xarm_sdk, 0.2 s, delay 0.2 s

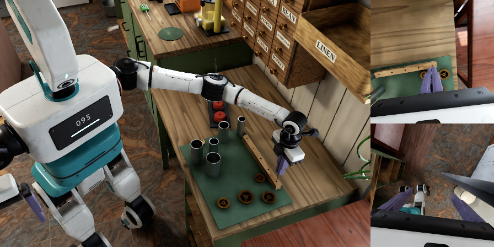R 300 -310 396, -1 0 -100, -22 -97 0, 128. L 585 488 107, 0 0 -100, 89 -45 0, 3. Base. Camera 852 -265 1128, -49 48 -72, 71 70 -2
right.set_servo_cartesian([299.7, -309.9, 396.5, 180.0, 0.4, -13.0])
right.set_gripper_position(850)
left.set_servo_cartesian([584.7, 487.7, 107.2, -180.0, -0.3, 63.4])
left.set_gripper_position(18)
base.move(0.0, 0.0, 0.0)

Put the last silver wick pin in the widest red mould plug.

right.set_servo_cartesian([299.9, -310.0, 396.4, 180.0, 0.3, -13.0])
left.set_servo_cartesian([584.1, 487.3, 136.5, -179.9, -0.1, 63.4])
left.set_gripper_position(0)
base.move(-0.2, 0.0, 0.0)
